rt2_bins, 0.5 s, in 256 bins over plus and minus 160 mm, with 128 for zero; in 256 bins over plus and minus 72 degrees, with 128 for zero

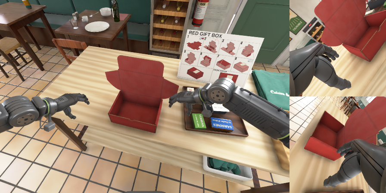R 468 -155 918, 1 4 -100, 54 84 4, 73, tips 13 -3 105, 18 82 106, 4 82 105, -10 82 102, -23 80 90. L 452 272 941, 20 -13 -97, -80 55 -24, 66, tips 13 0 104, 17 -78 105, 4 -79 105, -10 -79 102, -23 -80 90. Base. Head 0 50. Camera 129 0 1416, 64 0 -77, 0 -100 0

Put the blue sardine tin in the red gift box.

0 116 30 118 135 129 72 26 128 128 128 128 128 128 128 128 128 128 128 128 128 128 128 128 128 128 128 128 128 46 128 128 128 128 128 128 128 128 128 128 128 128 128 128 128 128 128 128 128 128
